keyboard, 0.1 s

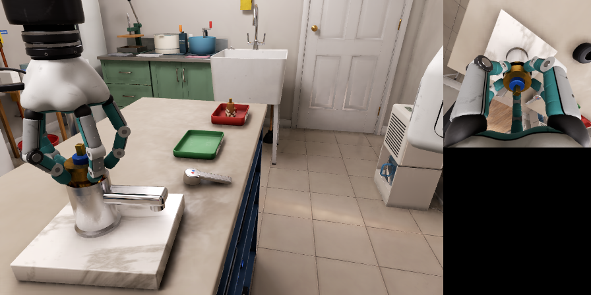R -199 194 359, 0 100 0, 46 0 89, 49, tips 0 -31 146, 30 -9 146, 19 27 146, -20 27 146, -31 -9 146. Base. Camera 333, 0 43 90, 100 1 0

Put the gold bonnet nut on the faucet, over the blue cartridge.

> r1 q1 thumb 0 -2 0 index 2 -1 0 middle 1 2 0 ring -1 2 0 little -3 -1 0
